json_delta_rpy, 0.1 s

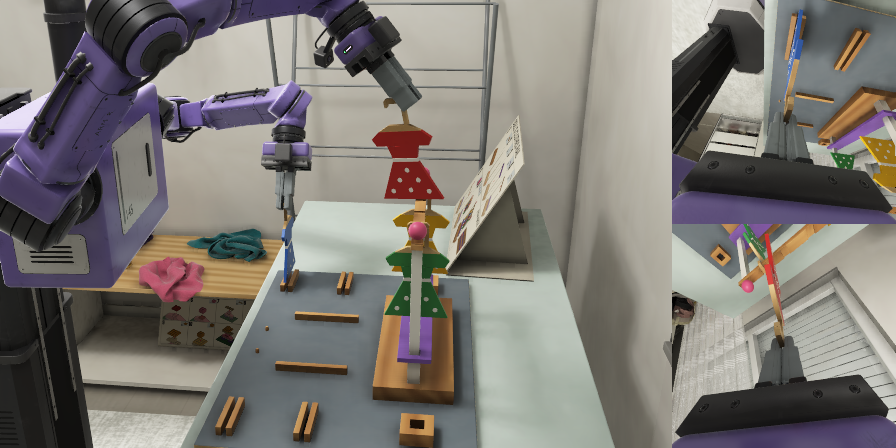R 565 -42 490, 62 -19 -76, 44 89 14, 5. L 331 274 205, -4 -50 -87, 100 -9 0, 5. Base. Camera 521 -1157 740, -5 93 -37, 100 5 -1

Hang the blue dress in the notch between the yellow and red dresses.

{"right": {"position": {"x": 15.0, "y": 7.7, "z": -6.9}, "rotation": {"roll": -1.5, "pitch": -1.3, "yaw": 2.6}, "grip": 0.00}, "left": {"position": {"x": 0.0, "y": 0.2, "z": 3.1}, "grip": 0.00}}
